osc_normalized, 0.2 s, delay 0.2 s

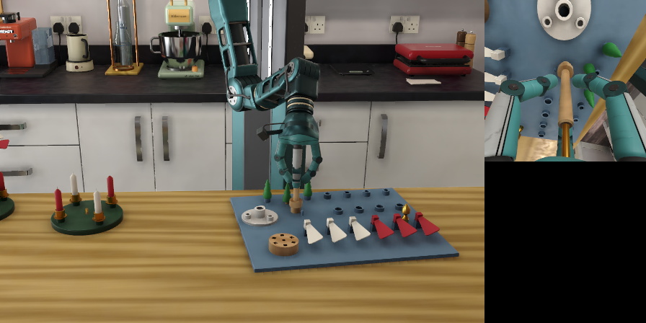R 232 398 95, 0 0 -100, -81 -59 0, 24, tips 0 -21 152, 17 10 153, -18 10 152. Base. Camera 1215 1168 600, -68 -65 -35, -69 72 1

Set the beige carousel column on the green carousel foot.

[0.000, 0.001, -0.008, 0.000, 0.000, 0.000, 0.80, 0.000, 0.019, 0.000, -0.006, -0.012, 0.000, 0.013, -0.006, 0.000, 0.000, 0.000, 0.000]
